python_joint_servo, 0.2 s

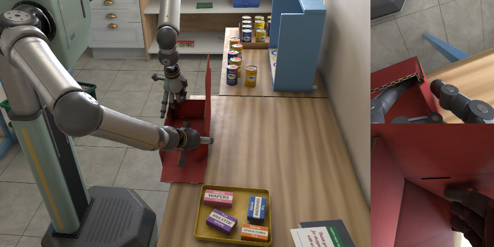R joints 74 48 -124 100 7 1 -35, 537 -79 836, 38 73 -57, -92 34 -17, 49, tips 0 -37 145, 23 23 142, 0 30 147, -23 30 147. L joints 99 13 -127 112 -67 -7 75, 429 125 862, 8 21 -97, 36 91 23, 20, tips 0 7 143, 23 -98 133, 0 -31 149, -23 22 98. Torso joints 779. Base. Camera 647 -1095 1642, -13 80 -58, 99 12 -5
right.servo_j([1.294, 0.835, -2.163, 1.753, 0.118, 0.015, -0.607])
right.gripper.move(0.049)
right.move_thumb(0.000, -0.037, 0.145)
right.move_index(0.023, 0.023, 0.142)
right.move_middle(0.000, 0.030, 0.147)
right.move_ring(-0.023, 0.030, 0.147)
left.servo_j([1.727, 0.225, -2.212, 1.949, -1.172, -0.125, 1.301])
left.gripper.move(0.020)
left.move_thumb(0.000, 0.007, 0.143)
left.move_index(0.023, -0.098, 0.133)
left.move_middle(0.000, -0.031, 0.149)
left.move_ring(-0.023, 0.022, 0.098)
torso.move(0.779)
base.move(0.000, 0.000, 0.000)

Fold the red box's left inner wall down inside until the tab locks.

right.servo_j([1.267, 0.826, -2.169, 1.728, 0.135, 0.008, -0.618])
right.gripper.move(0.047)
right.move_thumb(0.000, -0.034, 0.145)
right.move_index(0.023, 0.030, 0.146)
left.servo_j([1.735, 0.242, -2.219, 1.929, -1.171, -0.112, 1.264])
left.gripper.move(0.005)
left.move_thumb(0.000, 0.005, 0.143)
left.move_index(0.023, -0.098, 0.134)
left.move_middle(0.000, -0.027, 0.149)
left.move_ring(-0.023, 0.021, 0.097)
torso.move(0.778)
